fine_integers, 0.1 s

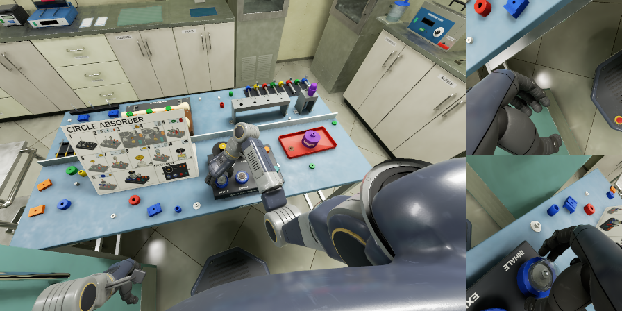R 421 -78 72, 0 0 -100, -20 98 0, 58, tips 15 10 124, 24 83 125, 6 83 126, -10 40 66, -21 39 59. L 158 252 93, -47 0 -88, -88 0 47, 40, tips 15 -19 124, 21 -74 125, 4 -74 126, -12 -75 122, -27 -77 109. Base. Head -18 56. Camera 99 -22 738, 53 -17 -83, -31 -95 0
42110,-7819,7225,3221,-31242,3,5829,1482,997,12409,2406,8322,12514,614,8330,12551,-986,4002,6608,-2101,3948,5943,15768,25238,9328,19518,-19471,-4838,3986,1513,-1939,12447,2093,-7449,12543,415,-7402,12555,-1238,-7515,12170,-2745,-7730,10908,0,0,0,-3191,9828

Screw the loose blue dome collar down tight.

42083,-7880,7249,7719,-30425,8,4810,1482,1597,12409,2406,7822,12514,613,7830,12551,-988,4002,6606,-2073,3950,5958,15740,25240,9330,19515,-19465,-4852,4026,1526,-1883,12461,2091,-7389,12588,414,-7396,12558,-1242,-7509,12168,-2739,-7715,10908,-9,-4,0,-3190,9823
